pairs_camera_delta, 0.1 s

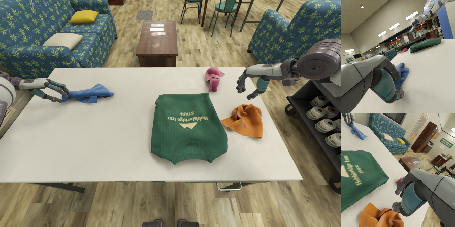R 336 -94 604, 0 58 82, -50 -71 50, 26, tips 22 35 153, 30 82 154, 6 81 154. L -619 -91 768, 48 50 72, -82 54 17, 30, tips 21 -33 153, 30 -83 154, 6 -83 155. Base. Head 0 55. Camera 1422, 0 -57 -82

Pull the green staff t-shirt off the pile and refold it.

R: position x=+0 y=+0 z=+0 grip=-1 thumb thumb_x=+0 thumb_y=-1 thumb_z=+0 index index_x=+0 index_y=+1 index_z=+0 middle middle_x=+0 middle_y=+0 middle_z=+0 | L: position x=+1 y=-5 z=-10 thumb thumb_x=+0 thumb_y=+0 thumb_z=+0 index index_x=+0 index_y=-1 index_z=+0 middle middle_x=+0 middle_y=+0 middle_z=+0 | base forward=+0 left=+0 turn_left=+0.0 | head pan=+0.0 tilt=-0.1
